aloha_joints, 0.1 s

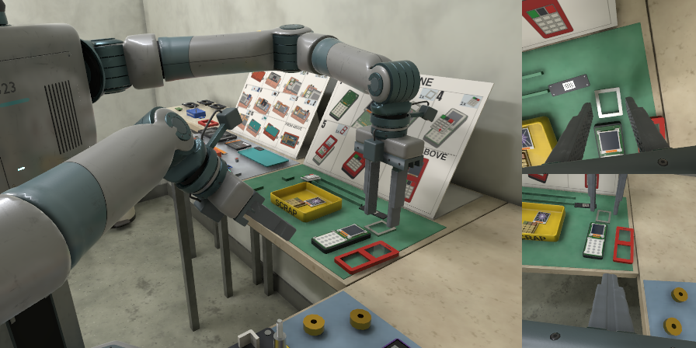R joints 83 32 -89 130 -133 63 -123, 558 38 88, 46 54 -71, 76 -65 0, 0. L joints 93 36 -99 83 93 -84 97, 691 243 35, 0 0 -100, 76 -65 0, 51. Torso joints 622. Base. Camera 739 -508 422, -35 86 -38, 93 36 -4
[1.629, 0.627, -1.721, 1.457, 1.629, -1.463, 1.690, 0.40, 1.443, 0.560, -1.557, 2.269, -2.328, 1.104, -2.147, 0.00, 0.622, 0.000, 0.000, 0.000]

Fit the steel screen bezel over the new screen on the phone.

[1.617, 0.627, -1.723, 1.455, 1.620, -1.452, 1.690, 0.40, 1.443, 0.559, -1.557, 2.269, -2.327, 1.104, -2.147, 0.00, 0.622, 0.000, 0.000, 0.000]
